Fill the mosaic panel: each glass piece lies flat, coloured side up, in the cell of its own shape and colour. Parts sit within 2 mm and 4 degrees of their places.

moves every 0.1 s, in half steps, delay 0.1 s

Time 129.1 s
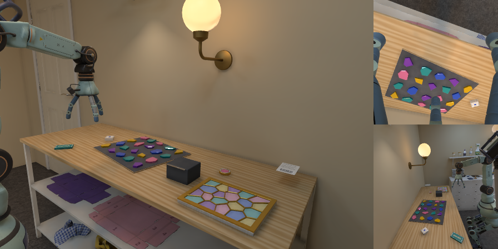C513 R399549499499600500432500574142t500418647i571541647m429541647e360477422

hold
R500496500
R500486500e498488500
R500474500e498474500
R500464500e498464500
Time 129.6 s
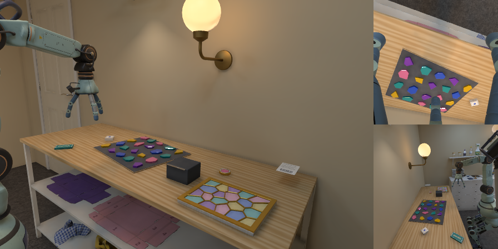C513 R399547499500600500432500574142t500418647i571541647m429541647e359476421

R500456500e498462500
R500450500e498462500
R500454500e498462500
R502460502e500460500
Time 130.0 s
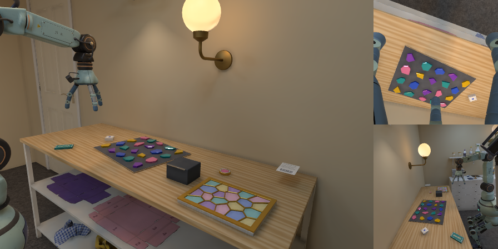C513 R399535499500600500432500574142t500418647i571541647m429541647e359466421

R502462502e500460502
R500458500e498458500
R500458500e498458500
R500458500e498458500
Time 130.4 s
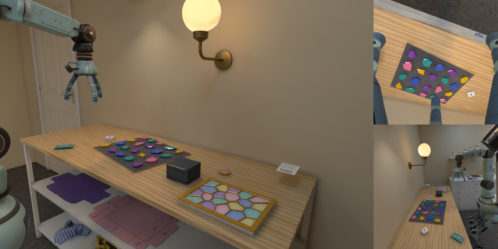C513 R399527499500600500432500574142t500418647i571541647m429541647e359459422

R502458500e498458500
R502460500e498456500
R500458502500500498500e498454500
R500458502e498452500
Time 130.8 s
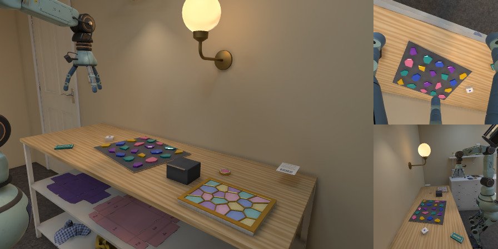C513 R399518499500600500432500574142t500418647i571541647m429541647e359450422

R500462500e498452500
R500462500e498452502
R500468500e499454504
R500478500500500502500e499462504
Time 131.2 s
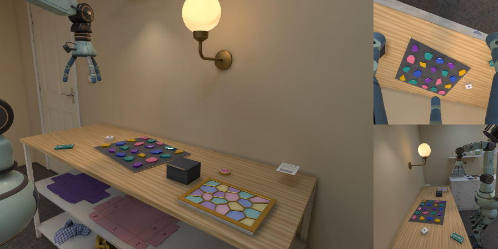C513 R399508499501600500432500574142t500418647i571541647m429541647e358437422

R500492500e500478502
R498502498
hold
R497496495500500500500
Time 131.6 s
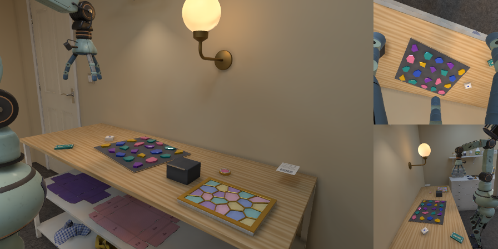C513 R399508499499600500432500574142t500418647i571541647m429541647e358434422

R500494500
hold
B501501501
B502504502
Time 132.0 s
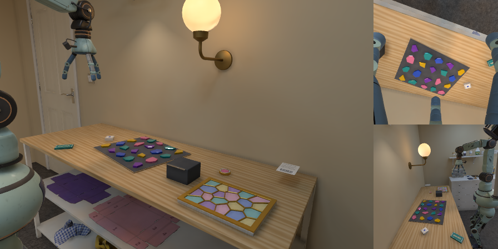C513 R399507499499600500432500574142t500418647i571541647m429541647e358434422

B503509504
B504514506
B505518508
B506522509
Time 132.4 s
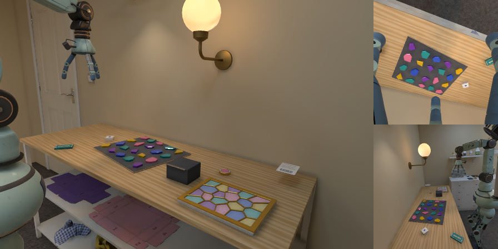C513 R396507504499600500431499573142t500418647i571541647m429541647e357434426

B507525511
B508528512
B509532514
B510533515
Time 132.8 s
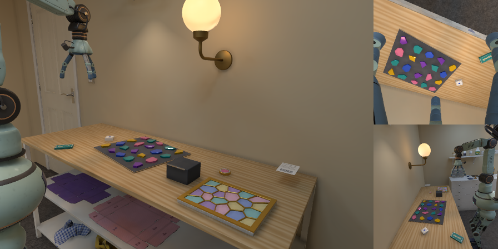C513 R388507516499600500429499570142t500418647i571541647m429541647e351434436

B510535515
B510537516
B510536516
B511537516
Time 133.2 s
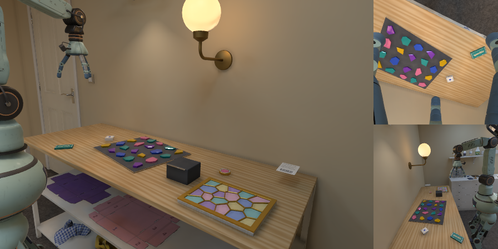C513 R376507532499600500426500567142t500418647i571541647m429541647e344434450

B511537516
B510536516
B510534515
B509532514
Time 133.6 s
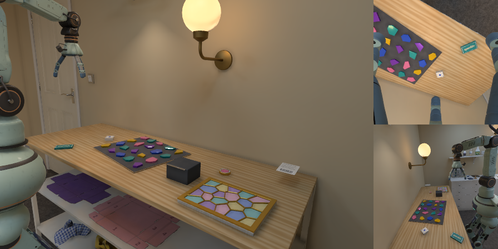C513 R362507548499600500422500563142t500418647i571541647m429541647e335434464

B508529513
B508526512
B507523510
B506519508
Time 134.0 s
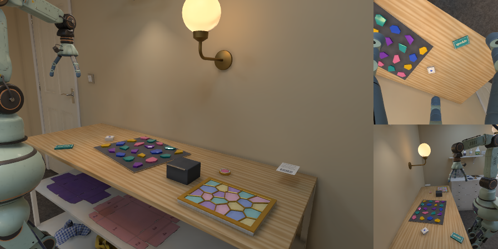C513 R352507560499600500420500560142t500418647i571541647m429541647e327434476

B504515507
B503511505
B502507503
hold
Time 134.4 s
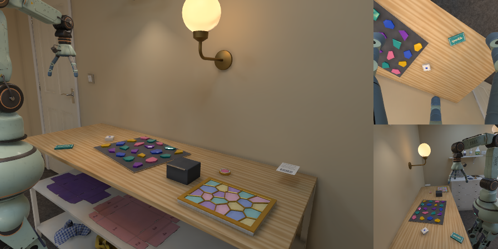C513 R346507565499600500419500558142t500418647i571541647m429541647e322434482

hold
hold
hold
hold
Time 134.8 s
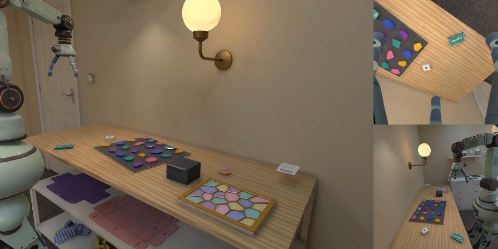C513 R346507565499600500419499558142t500418647i571541647m429541647e322434482

R512512514500502500500t500507500i494497500m506497500
R528528527500510500500t500512500i490494500m510494500
R546546544500530500500t500511500i490494500m510494500
R558558558500548500500t500509499i491495499m509495499
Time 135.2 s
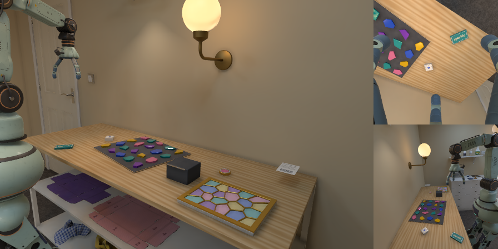C513 R352513571499600500426499567126t500429647i562536647m438536647e324435490

R565564563500564500500t500506500i491495500m509495500
R565564563500572498500t500505500i490495500m510495500
R563566561502576498500t500505500i490494500m510494500
R563566561502578498500t500507500i490494500m510494500
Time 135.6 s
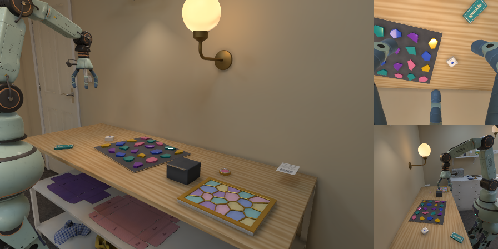C513 R364525583499600499462500593108t500435647i552531647m448531647e331438504

R561566560502578498500t500508500i490494500m510494500
R561568560500578498500t500508500i490494500m510494500
R561570560500578498500t500508500i491495500m509495500
R561572560502576498500t500508500i496497500m504497500
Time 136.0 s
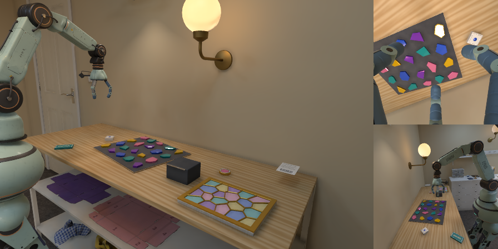C513 R379542597499600499527501596082t500445647i540523647m460523647e343448525

R559574560502576498500t500509500i497498500m503498500
R558574558502578498500t500510500
R556576555502578498500t500503500i493496499m507496499
R556578554502578498500t500511498i483490496m517490496
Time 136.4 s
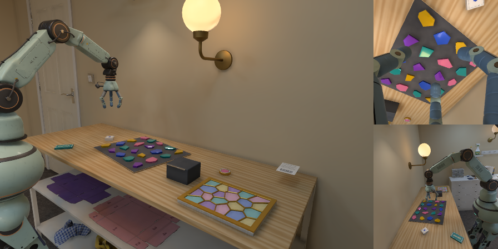C513 R391557608499600500571501570071t500455647i537521647m463521647e351459536

R552580553502576498500t500505499i495497499m505497499
R551584551500576498500t500502500i505503501m495503501
R549588550500576498500
R547592548502572498500i507504501m493504501
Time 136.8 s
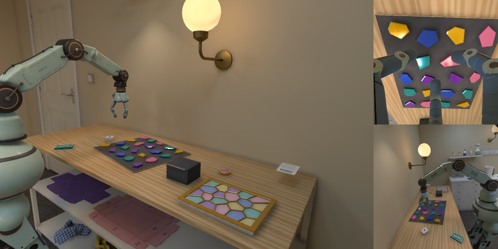C513 R402575619500600499598501520060t500460646i532518646m468518646e360477549

R544600543502556498500
R538608539502536498500
R526600528502518498500
R516582517
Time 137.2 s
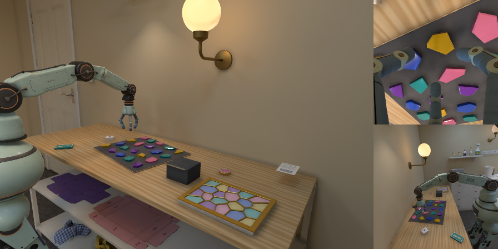C513 R411597628499600499599500483067t500459646i536521647m464521647e368503558

R507556509
R503534505
R502516502
hold
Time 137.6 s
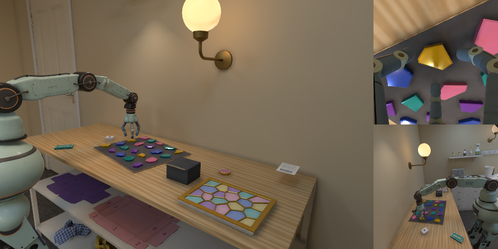C513 R413608630500600500598500482067t500459646i536521647m464521647e369516560

hold
hold
R496510497t500505500i496498500m504498500
R496518497500500502500
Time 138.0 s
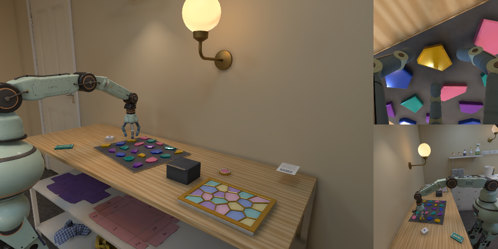C513 R413609630500600500598500482067t500459646i536521647m464521647e369516560

R498524498t500505500i496498500m504498500
R498524498t500505500i496498500m504498500
R498520500t500505500i496498500m504498500
R500518500t500505500i496497500m504497500
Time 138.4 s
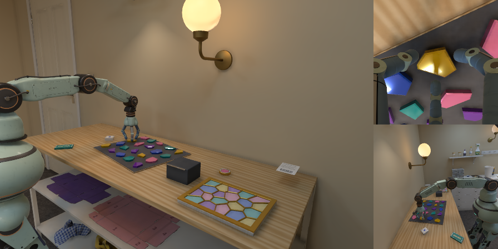C513 R412614629499600500598501482056t500465647i532518647m468518647e370519560

R500512500t500505500i496497500m504497500
Rt500505500i496497500m504497500
Rt500505500i496498500m505498500
Rt500505500i495498500m505498500
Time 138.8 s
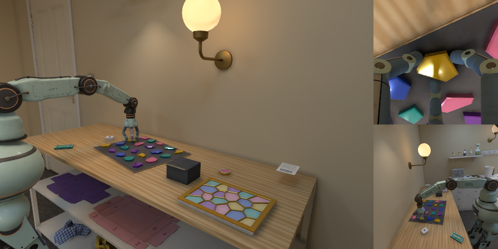C513 R412616629499600500598501482045t500471647i527516647m473515647e370521560

Rt500501500i499500500m501500500
Rt500503498i495497498m505497498
Rt500507497i490494496m509494496
Rt500509496i488493495m512493495
Rt500509497m511494496
hold
R500496500
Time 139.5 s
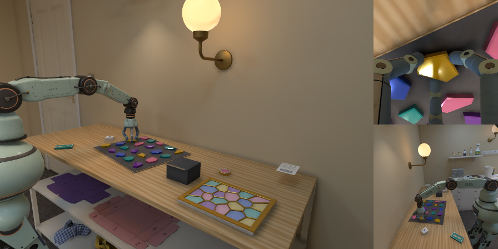C513 R412616629499600500598501482041t500473646i526515646m475514646e370521560

R500478500
R500454500
R500424500500498500500
R503402496500494500500
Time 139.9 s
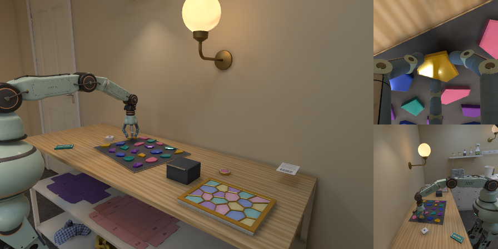C513 R412606629499600500599501483041t500473646i526515646m475514646e369513560

R516396474500482500500
R532410448500472502500
R551448421500466502500
R566482401498462500500
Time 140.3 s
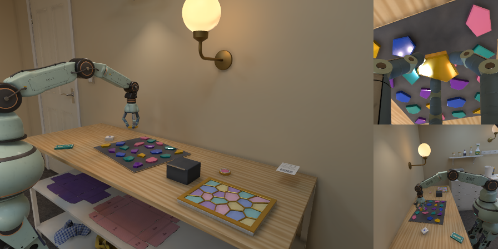C513 R419588619499600501600501502041t500473646i526515646m475514646e372495552

R570498394498460500500
R570500392500458500500
R572500392500460500500
R569500396498460500500
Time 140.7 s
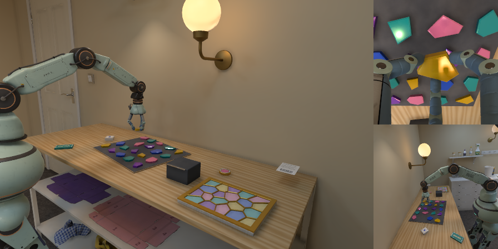C513 R432588598499600501596501529041t500473646i526515646m475514646e377487543

R570500394498458500500
R570500392498460500500
R570498394500460500500
R569498396500460500500
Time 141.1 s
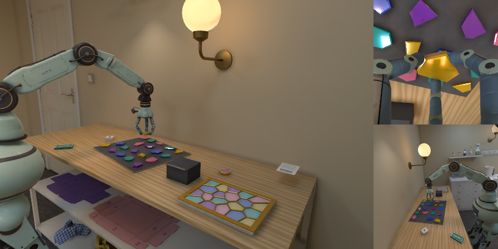C513 R448588574499600500583501556041t500473646i526515646m475514646e385483531

R570500394498460500500
R572500392498460500500
R572500394500460500500
R569500396500460500500
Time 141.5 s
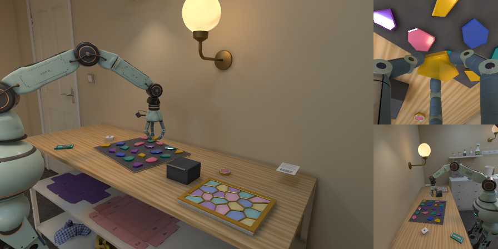C513 R464587551499600500562500579041t500473646i526515646m475514646e393484520

R570500394498462500500
R570498394498468498500
R569500396500478498500
R564502401500490500500
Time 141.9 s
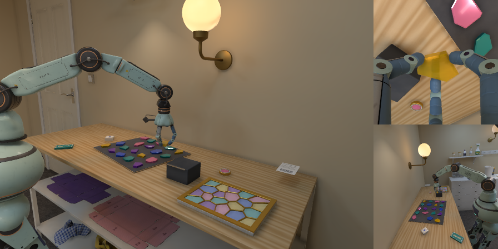C513 R479587527499600500539500592041t500473646i526515646m475514646e401490508

R556504414
R545504432
R529508456
R516510474
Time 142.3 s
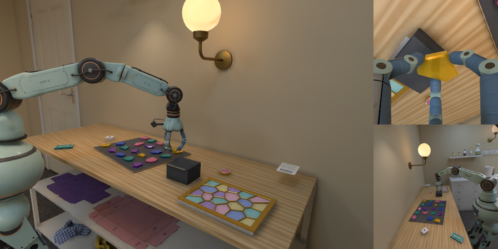C513 R491588510499600500537500593041t500473646i526515646m475514646e408501498

R507506491
R502502498
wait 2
B500499500
B500495500
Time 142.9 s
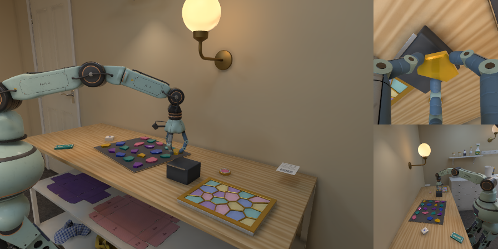C513 R492590508499600500537500593041t500473646i526515646m475514646e409505496

B500491500
B500486500
B500482500
B500478500
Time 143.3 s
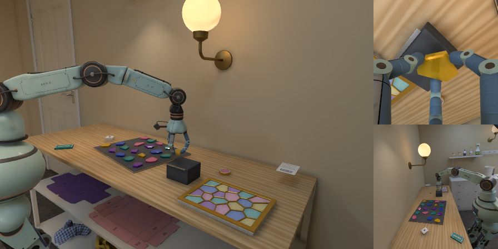C513 R495589506499600500537500593041t500473646i526515646m475514646e412504494

B501474500
B501471500
B500468500
B500466500
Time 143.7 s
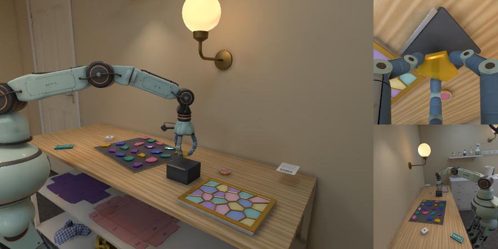C513 R504590499499600500537500593041t500473646i526515646m475514646e421504487

B500465500
B501464500
B501463500
B500463500
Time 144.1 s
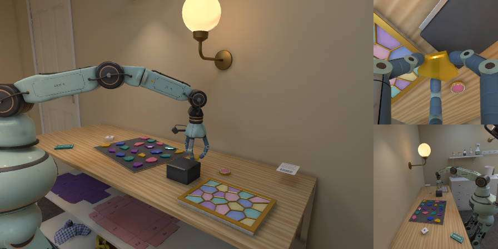C513 R518589489499600500537500593041t500473646i526515646m475514646e438504476

B500465500
B500466500
B501469500
B501471500
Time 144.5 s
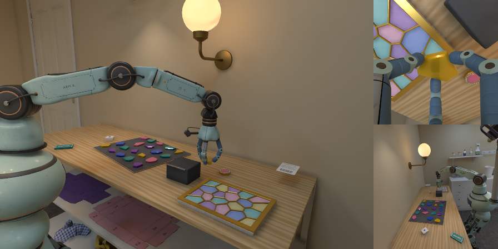C513 R530590481499600500537500593041t500473646i526515646m475514646e447505469

B500474500
B500477500
B500482500
B500486500
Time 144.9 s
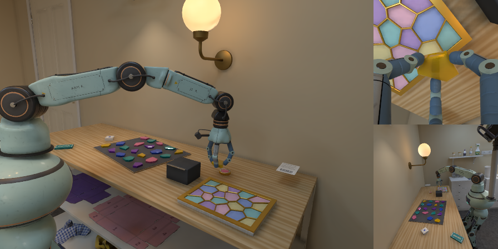C513 R540590474499600500537500593041t500473646i526515646m475514646e457505463

B500490500
B500495500
hold
hold
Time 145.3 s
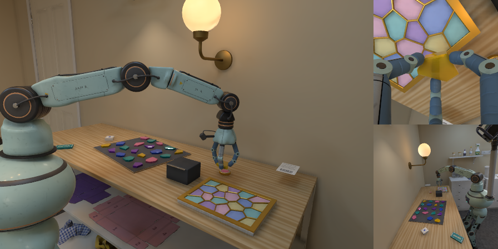C513 R543590472499600500537500593041t500473646i526515646m475514646e460505460

R498520502
R500544500
R502564498
R500570500
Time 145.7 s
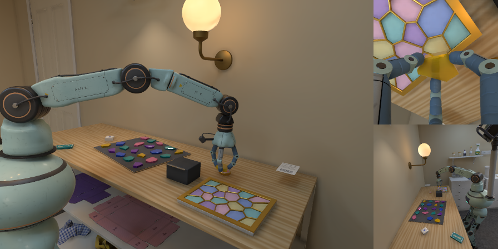C513 R543596472499600500537500593041t500473646i526515646m475514646e461509460

R500554500500498498500
R500534500
R500516500
hold
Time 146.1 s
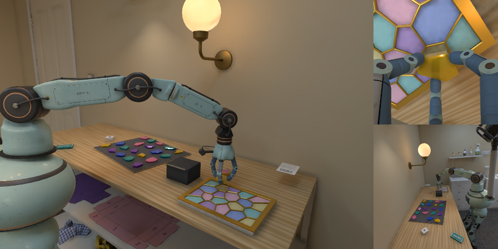C513 R543606472500600500536500593041t500473646i526515646m475514646e462514460

hold
hold
R504510501
R506520501500502500500
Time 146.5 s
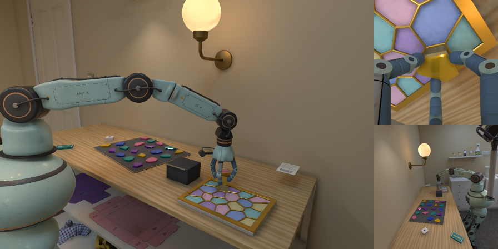C513 R543607472500600500536500593041t500473646i526515646m475514646e462514460

R504524501
R502520500
R500512500
hold
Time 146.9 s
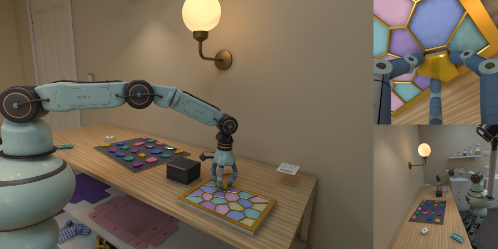C513 R544612472499600500537500593041t500473646i526515646m475514646e463519460

hold
R500502500t500506498i491495497m508495497
Rt500502499i497498499m503498499
R500502500500498500500t500499500i501501500m499501500
Rt500497500i503502500m497502500
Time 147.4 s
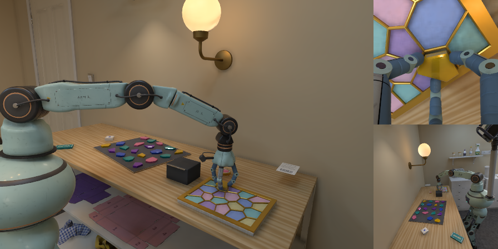C513 R544612472500600500536500593043t500472646i527515646m474515646e463520460

R500496500t500495500i504503500m496503500
R500484500t500487500i510506500m490506500
R500466500t500489500i507504500m492505500
R498448502
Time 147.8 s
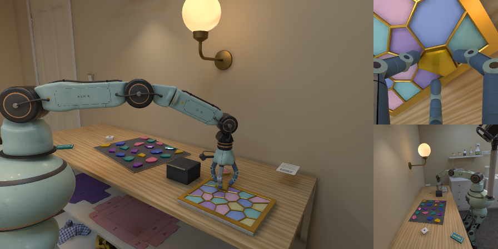C513 R544610472500600500536500593058t500464646i533519646m468518646e463519460

R485428516500504500500m498501500
R468420537500506502500
R447442565500510502500
R430474584498514500500
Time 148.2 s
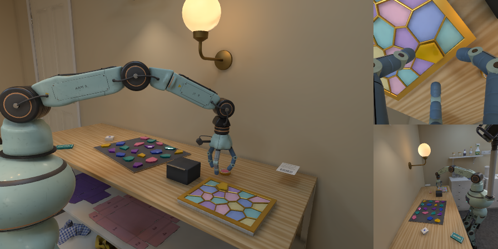C513 R539595478500600500539500592066t500459646i536521646m465520646e460504462

R422492593500516500500
R420498593500516502500
R422500595500518502500
R422500595500518500500
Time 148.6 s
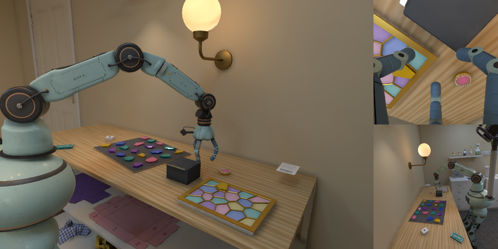C513 R520593501500600499552501585066t500459646i536521646m465520646e449486476

R422500593502516500500
R422500593502516500500
R422500595500516500500
R420502595500516502500
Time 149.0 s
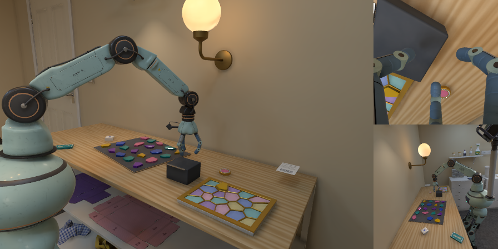C513 R505593519500600500561500579066t500459646i536521646m465520646e442481484

R422502593502516502500
R424500593502516500500
R422500593502516500500
R422500593500518500500
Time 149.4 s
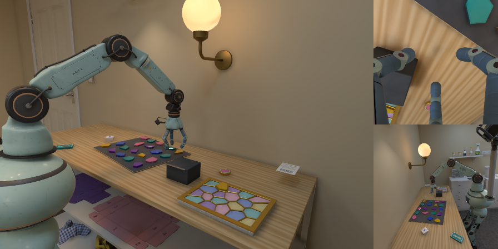C513 R487593540500600500571500571066t500459646i536521646m465520646e433479495

R422500593500518500500
R422500593502516500500
R420500593502516502500
R422500593502516502500
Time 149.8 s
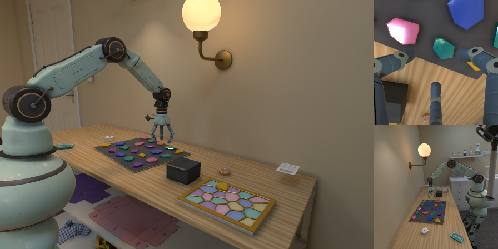C513 R468593563500600500580500560066t500459646i536521646m465520646e422480508

R422502593500516500500
R422500595500516500500
R422500593502516500500
R422502593502518500500
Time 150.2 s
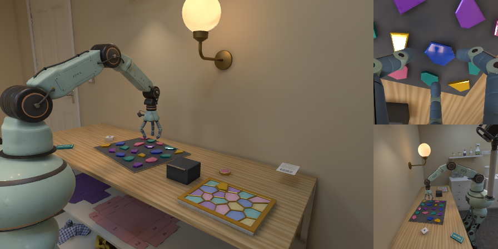C513 R452593581500600499586500550066t500459646i536521646m465520646e415485516

R422504593502516500500
R425508591502514500500
R428524586502510500500
R437540577
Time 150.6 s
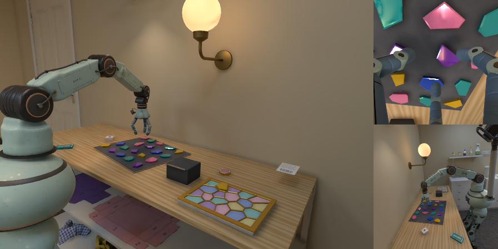C513 R433596604500600500592500539066t500459646i536521646m465520646e404500528

R460554550500502500500
R482560525
R494548509
R500532502
